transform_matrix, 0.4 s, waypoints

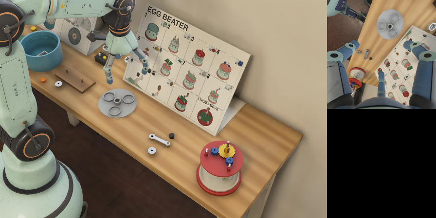R 322 -45 221, -1 0 -100, 100 2 -1, 111, tips 0 -64 147, 55 32 147, -55 31 147. Base. Camera -356 -758 1170, 50 41 -76, 63 -78 0
matrix: -0.018 1.000 -0.009 0.322 1.000 0.018 -0.003 -0.045 -0.003 -0.009 -1.000 0.221; gripper: 0.111; thumb: 0.000 -0.064 0.147; index: 0.055 0.032 0.147; middle: -0.055 0.031 0.147
base: 0.000 0.000 0.000

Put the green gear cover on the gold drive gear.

matrix: 0.216 0.976 -0.008 0.318 0.976 -0.216 0.003 0.109 0.001 -0.009 -1.000 0.215; thumb: 0.000 -0.063 0.147; index: 0.055 0.031 0.146; middle: -0.055 0.031 0.146
